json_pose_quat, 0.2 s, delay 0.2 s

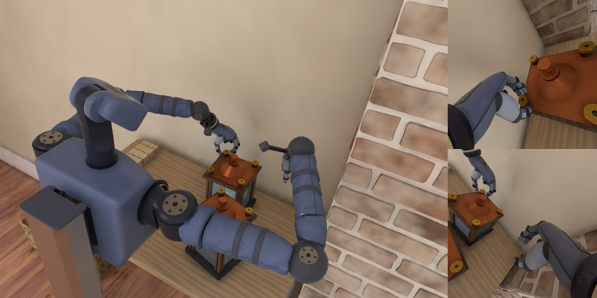R 477 -366 1203, 5 2 -100, 94 34 6, 37, tips 15 21 125, 23 72 125, 6 73 125, -10 40 66, -21 39 59. L 612 -70 1072, 3 -4 -100, -64 77 -5, 33, tips 15 -23 124, 24 -71 126, 6 -71 126, -10 -40 66, -21 -39 60. Base. Camera -450 -606 1994, 71 36 -61, 51 -86 7
{"right": {"position": [0.477, -0.366, 1.203], "rotation": [0.016, 0.575, 0.818, 0.023], "gripper": 0.037, "thumb": [0.015, 0.021, 0.125], "index": [0.023, 0.072, 0.125], "middle": [0.006, 0.073, 0.125], "ring": [-0.010, 0.040, 0.066], "little": [-0.021, 0.039, 0.059]}, "left": {"position": [0.612, -0.070, 1.072], "rotation": [0.008, -0.340, 0.940, -0.022], "gripper": 0.033, "thumb": [0.015, -0.023, 0.124], "index": [0.024, -0.071, 0.126], "middle": [0.006, -0.071, 0.126], "ring": [-0.010, -0.040, 0.066], "little": [-0.021, -0.039, 0.060]}, "base": [0.000, 0.000, 0.000]}

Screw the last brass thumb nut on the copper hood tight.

{"right": {"position": [0.476, -0.366, 1.203], "thumb": [0.015, 0.020, 0.125], "index": [0.023, 0.073, 0.125]}, "left": {"position": [0.612, -0.071, 1.073], "rotation": [0.014, -0.486, 0.874, -0.026], "thumb": [0.015, -0.022, 0.124], "index": [0.024, -0.070, 0.126], "ring": [-0.010, -0.040, 0.065]}}
